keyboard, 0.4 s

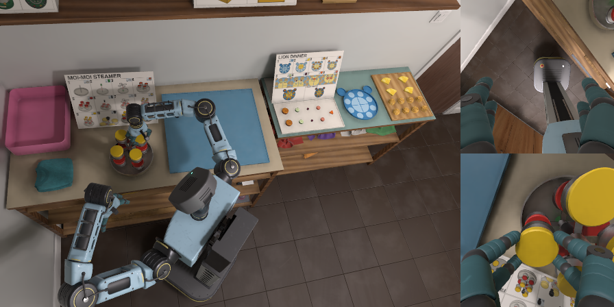R -248 1447 759, 0 100 1, -77 0 -64, 40, tips 19 -28 130, 19 28 131, -19 28 130, -19 -29 131. L -281 1259 330, 0 100 0, 55 0 83, 112, tips 19 66 131, 19 -66 131, -19 -66 131, -19 66 131. Base. Camera 1607, 12 89 43, 99 -14 0

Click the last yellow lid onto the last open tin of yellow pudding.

R> f9 x15 index 1 0 0 middle 1 0 1 ring 1 1 -1
